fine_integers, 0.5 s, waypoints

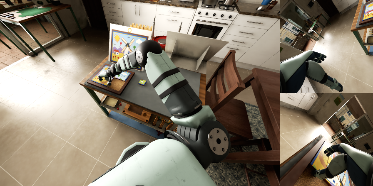R 659 -46 44, 15 11 -98, 79 58 18, 58, tips 13 3 105, 20 73 105, 5 73 105, -8 36 47. L 454 380 260, 0 0 -100, -99 -15 0, 81, tips 13 10 103, 18 -89 104, 3 -89 105, -11 -90 102. Base. Head -30 55. Camera 117 -34 575, 49 -29 -82, -50 -87 0
65880,-4640,4412,13825,27204,2575,5751,1304,315,10456,2004,7317,10545,546,7335,10535,-831,3561,4731,45355,38036,26016,-23822,20443,28,8060,1262,1030,10332,1774,-8899,10427,336,-8949,10526,-1055,-9013,10209,0,0,0,-5249,9602

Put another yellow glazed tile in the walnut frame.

65376,-5261,5041,13831,27187,2701,6146,1311,218,10457,2004,7626,10544,546,7646,10534,-831,3461,5131,45311,37962,26078,-23806,20436,26,8060,1259,1028,10332,1776,-8899,10427,336,-8948,10526,-1057,-9013,10209,8,14,1,-5254,9602
